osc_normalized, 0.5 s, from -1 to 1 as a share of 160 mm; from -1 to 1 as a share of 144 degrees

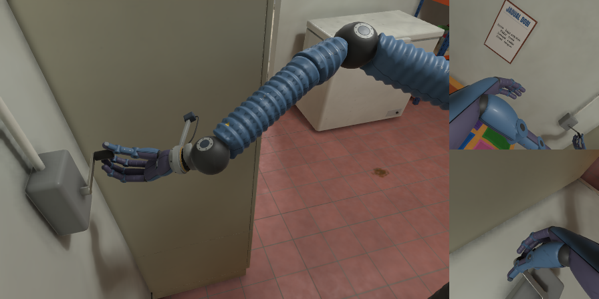R 1042 -503 1224, 91 -19 37, 31 -29 -91, 38, tips 15 15 144, 23 68 142, 6 68 142, -10 69 138. L 605 170 1437, 54 -82 -19, -83 -55 3, 116, tips 15 27 139, 23 -111 142, 6 -111 142, -11 -111 137. Camera 905 24 1662, -18 -71 -68, -96 26 -2

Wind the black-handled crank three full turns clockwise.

[0.004, 0.008, -0.002, -0.003, 0.003, 0.001, 0.34, 0.000, 0.000, 0.000, 0.000, 0.000, 0.000, 0.000, 0.000, 0.000, 0.000, 0.000, 0.000, 0.000, 0.004, 0.000, 0.000, 0.000, 0.000, -1.00, 0.000, 0.000, 0.000, 0.000, 0.000, 0.000, 0.000, 0.000, 0.000, 0.000, 0.000, 0.000]
